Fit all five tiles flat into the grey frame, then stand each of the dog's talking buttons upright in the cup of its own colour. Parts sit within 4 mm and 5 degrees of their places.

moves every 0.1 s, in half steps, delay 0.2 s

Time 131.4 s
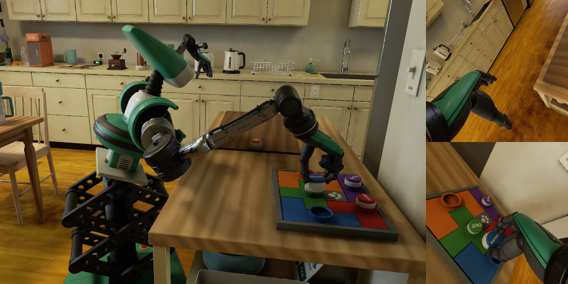C518 R566585424500600500598500521036t516520624i524571626m507570625r490543556l478542551e475577440 L488560717500600500434500425096t515512623i521394624m504394625r488393622l472396602e416573688

R503520462
R501518484
R500512497
R500506500
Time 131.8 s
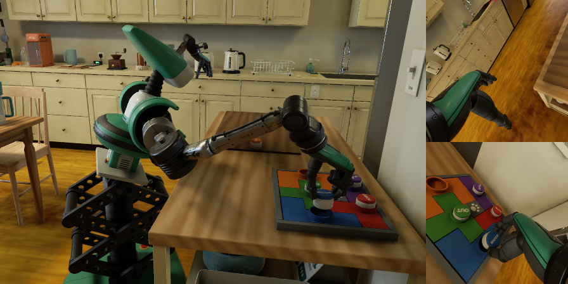C518 R567589415500600500598500521036t516520624i524571626m507570625r490543556l478542551e477576441 L488560717499600500434500425096t515512623i521394624m504394625r488393622l472396602e416573688

hold
hold
hold
R499504499501500501500
R497508497
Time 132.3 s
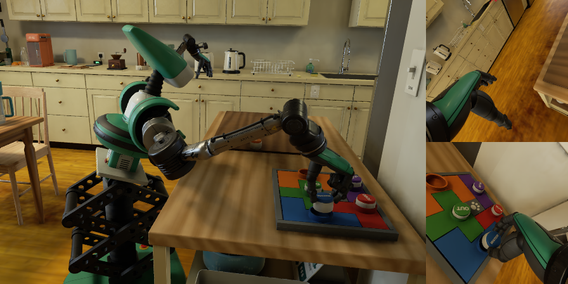C518 R567590414500600499598500520036t516520624i524571626m507570625r490543556l478542551e476576440 L488560717499600500434500425096t515512623i521394624m504394625r488393622l472396602e416573688

R499514499
R499518499
R500518500e491510497
R499518499t501519496i499490498e494510497
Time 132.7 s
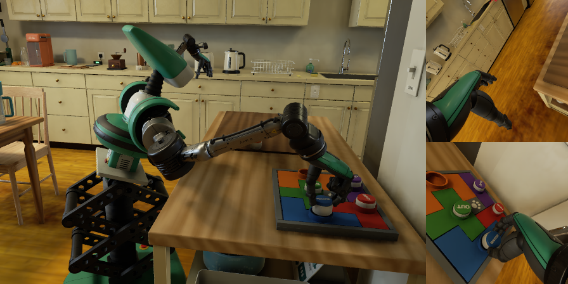C518 R567592414499600500598501520036t516520624i524571626m507570625r490543556l478542551e476577440 L488560717499600500434500425096t515512623i521394624m504394625r488393622l472396602e416573688

R500514500
R500510500
R500506500
hold
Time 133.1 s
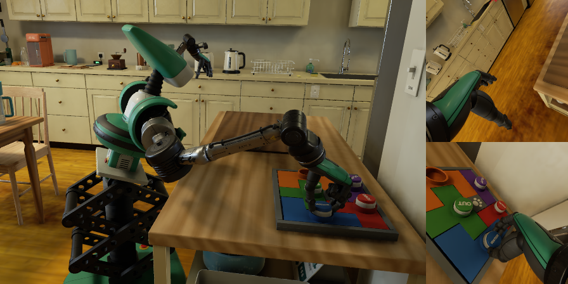C518 R567595414500600500598500520036t516520624i524571626m507570625r490543556l478542551e474578440 L488560717500600500434500425096t515512623i521394624m504394625r488393622l472396602e416573688

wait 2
Rt501509498i500495499m500496499
Rt500499500i500499500m500499500
R500502500i500501500m500501500
R499498499t500499500i500502500m500502500
R499492499t500499500i500503500m500503500
R500484500t500498500i500503500m500503500
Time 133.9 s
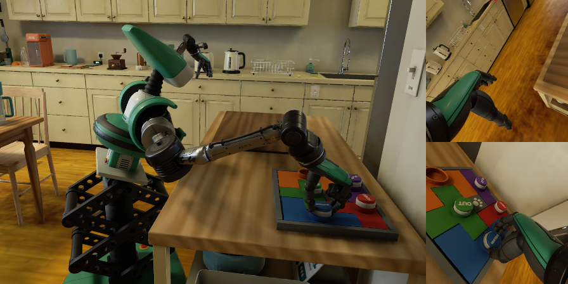C518 R567596414500600500598500520039t515517624i524573626m507571625r490543556l478542551e474578440 L488560717499600500434500425096t515512623i521394624m504394625r488393622l472396602e416573688

R499468504t500493500i499508500m500509500r500499504l501498502
R496460513t500490500i499511500m500513500l500499503
R492464541500502500500t500492500r500498507l501498506
R487478573500504500500t500496500l500499504
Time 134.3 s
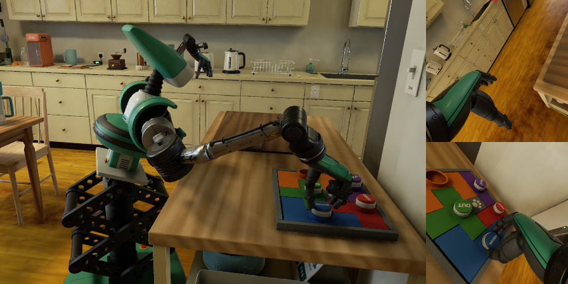C518 R567591415500600500598500520050t515513624i524579626m507578625r490542558l478541552e476577440 L488560717500600500434500425096t515512623i521394624m504394625r488393622l472396602e416573688

R482490595500504500500r500501503
R480496607500504500500r500500502l500500502
R479500614501504501500r500500502e467514494
R479500614501504501500e480512498
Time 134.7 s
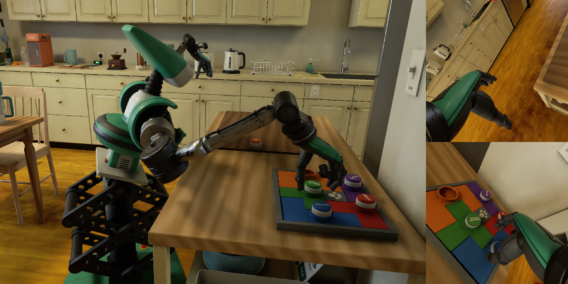C518 R564587431500600499598500518064t515507624i523586626m507586625r490541563l478540557e468579438 L488560717499600500434500425096t515512623i521394624m504394625r488393622l472396602e416573688

R480500613503504500500l501500501e483508498
R480500613501504501500r500499501e490504499
R480496613500504500500e503498500
R479500614500504500500l500500501
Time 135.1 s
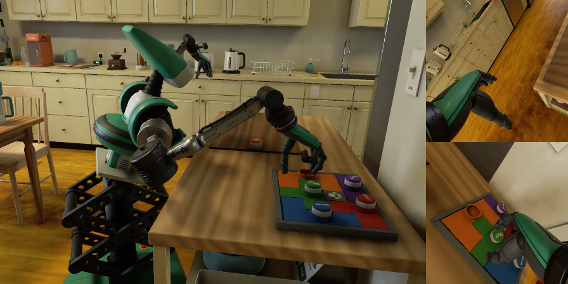C518 R560587455500600500599500515064t515507624i523586626m507586625r490541565l478539559e464581438 L489560717499600500434500425096t515512623i521394624m504394625r488393622l472396602e416573688

R482500614503504500500
R480502613501504501500
R480500613
R480498613500504500500
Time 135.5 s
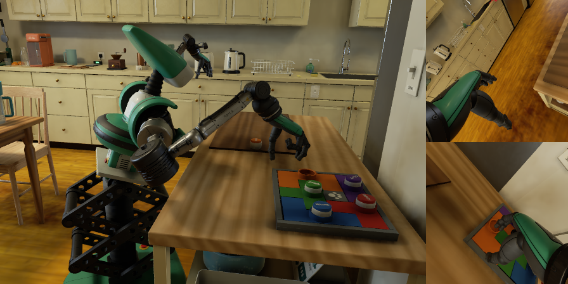C518 R556587476500600500599500512064t515507624i523586626m507586625r490540566l478539560e466580438 L488560717500600500434500425096t515512623i521394624m504394625r488393622l472396602e416573688

R480498613
R480498613501504499500
R480500613501504501500
R480500613501504501500
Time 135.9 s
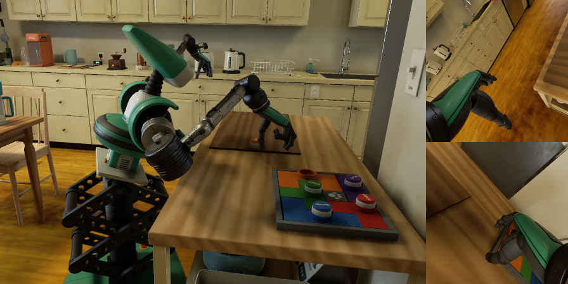C518 R551587499500600499600500510064t515507624i523586626m507586625r490540566l478539560e476577440 L488560717499600500434500425096t515512623i521394624m504394625r488393622l472396602e416573688

R480498615500504500500
R480498613500504500500e593472559
R481502603500504500500e582470562
R484506591e567474563
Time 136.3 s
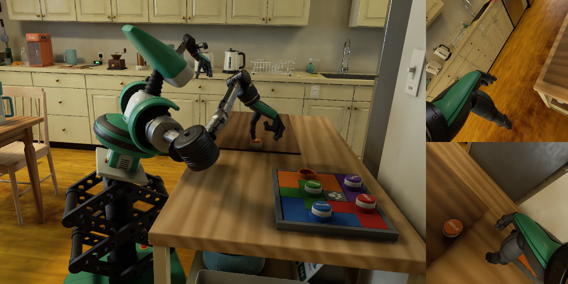C518 R547587526500600500600500506064t515507624i523586626m507586625r490540566l478539560e499571452 L488560717499600500434500425096t515512623i521394624m504394625r488393622l472396602e416573688

R487514567500502500500
R492516544
R495518520
R499512507
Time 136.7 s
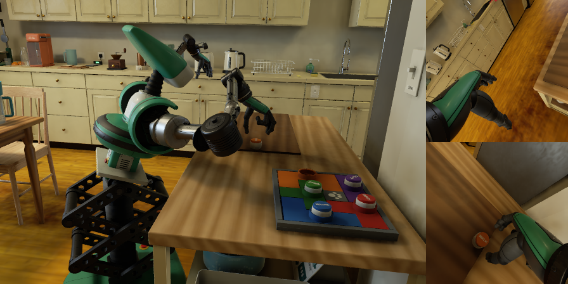C518 R544589542500600499600500504064t515507624i523586626m507586625r490540566l478539560e509567461 L488560717499600500434500425096t515512623i521394624m504394625r488393622l472396602e416573688

R500506500
hold
hold
hold
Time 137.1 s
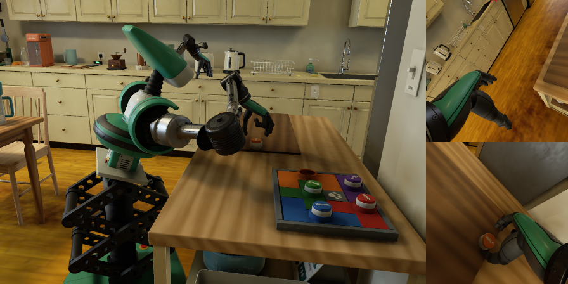C518 R543592545500600499600500504064t515507624i523586626m507586625r490540566l478539560e511568463 L488560717500600500434500425096t515512623i521394624m504394625r488393622l472396602e416573688

R503512500500502500500
R506524500
R503530500
R500528500
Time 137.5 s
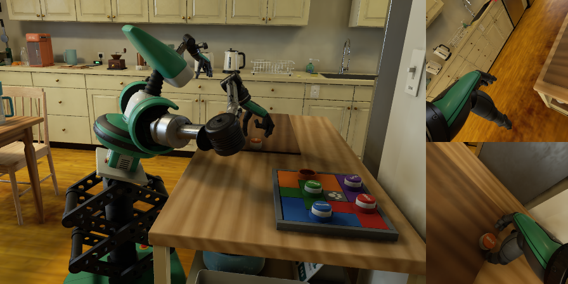C518 R544593545500600499600500503064t515507624i523586626m507586625r490540566l478539560e511568463 L488560717500600500434500425096t515512623i521394624m504394625r488393622l472396602e416573688

R500520500
R499512499
hold
R500502500
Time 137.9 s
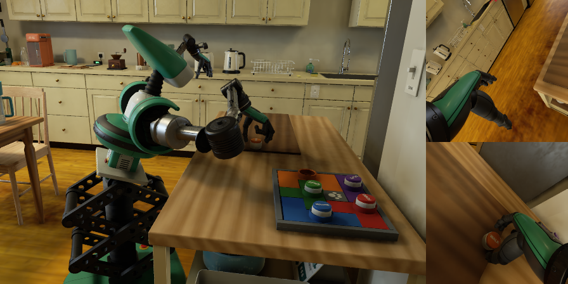C518 R544598545500600499600500503064t515507624i523586626m507586625r490540566l478539560e510570462 L488560717499600500434500425096t515512623i521394624m504394625r488393622l472396602e416573688

hold
hold
Rt500503500i500499500m500497500
R500500500t500508500i500493500m500492500
Rt500512500i500490500m500488500
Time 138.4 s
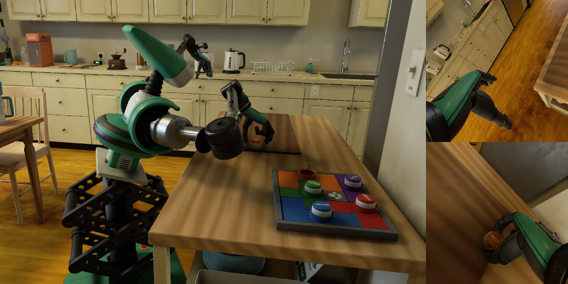C518 R544599545500600499600500503064t515507624i523586626m507586625r490540566l478539560e510571462 L488560717499600500434500425096t515512623i521394624m504394625r488393622l472396602e416573688

Rt500511500i500490500m500488500
Rt500510500i500488500m500488500
Rt500510500i500487500m500488500
Rt500499500i500495500m500499500
